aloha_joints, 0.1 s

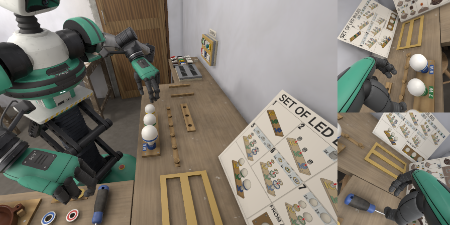R joints 31 43 -1 115 57 -91 -3, 506 -277 955, 1 1 -100, 89 45 1, 32, tips 15 23 124, 24 71 125, 6 70 125, -10 40 66, -22 39 59. L joints 63 48 -46 131 52 -90 43, 453 98 983, 2 1 -100, -93 37 -2, 62, tips 15 -8 124, 24 -86 125, 6 -85 125, -10 -40 66, -21 -39 59. Torso joints 225. Base. Camera 797 -351 1297, -40 71 -58, 89 46 -6
[1.095, 0.829, -0.809, 2.282, 0.913, -1.576, 0.755, 0.65, 0.015, -0.008, 0.124, 0.024, -0.086, 0.125, 0.006, -0.085, 0.125, -0.010, -0.040, 0.066, -0.021, -0.039, 0.059, 0.549, 0.746, -0.021, 2.012, 0.989, -1.596, -0.047, 0.33, 0.015, 0.023, 0.124, 0.024, 0.071, 0.125, 0.006, 0.070, 0.125, -0.010, 0.040, 0.066, -0.022, 0.039, 0.059, 0.225, 0.000, 0.000, 0.000]

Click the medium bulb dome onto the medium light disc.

[1.065, 0.969, -0.691, 2.341, 1.046, -1.559, 0.707, 0.65, 0.015, -0.008, 0.124, 0.024, -0.086, 0.125, 0.006, -0.085, 0.125, -0.010, -0.040, 0.065, -0.021, -0.039, 0.059, 0.549, 0.746, -0.022, 2.012, 0.989, -1.596, -0.048, 0.34, 0.015, 0.023, 0.124, 0.024, 0.071, 0.125, 0.006, 0.070, 0.126, -0.010, 0.040, 0.066, -0.021, 0.039, 0.059, 0.225, 0.000, 0.000, 0.000]
